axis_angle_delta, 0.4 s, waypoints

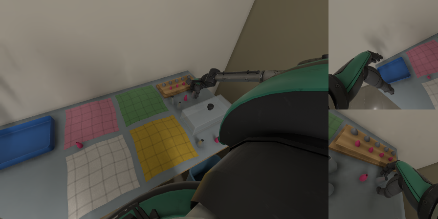R 446 -549 28, 0 -1 -100, 89 -45 0, 42, tips 15 19 124, 24 75 125, 7 75 125, -10 40 66, -21 39 60. L 546 240 368, 0 0 -100, -100 0 0, 96, tips 15 12 123, 21 -106 124, 4 -106 125, -13 -107 122, -28 -104 102. Base. Head -36 49. Camera 78 -46 583, 51 -38 -77, -58 -81 2

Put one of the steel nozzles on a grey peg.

right position: 0.0 0.0 -0.8; rotation: -0.72 -0.63 -0.27 0.1; gripper: 4.2; thumb: 0.0 0.0 0.0; index: 0.0 0.0 0.0; middle: 0.0 -0.1 0.0; little: 0.0 0.0 0.0
left position: 0.0 0.0 0.0
base: 0.0 0.0 0.0
